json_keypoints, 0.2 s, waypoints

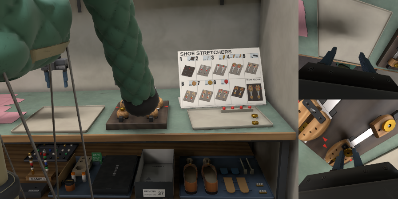R 771 47 86, 0 0 -100, -99 12 0, 25. L 626 325 173, 0 0 -100, 30 -95 0, 70. Base. Camera -509 -623 507, 88 38 -29, 38 -92 -5
{"right": {"points": [770.6, 47.1, 206.3, 793.2, 44.0, 86.3, 748.3, 49.2, 86.3]}, "left": {"points": [626.5, 325.7, 292.7, 639.7, 282.5, 172.7, 612.8, 368.4, 172.6]}, "base": [0.0, 0.0, 0.000]}

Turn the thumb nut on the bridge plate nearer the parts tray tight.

{"right": {"points": [770.8, 48.2, 204.8, 780.1, 44.3, 84.8, 761.2, 50.9, 84.8]}, "left": {"points": [626.4, 326.4, 292.5, 639.7, 283.3, 172.5, 612.7, 369.2, 172.5]}, "base": [0.0, -0.1, 0.000]}
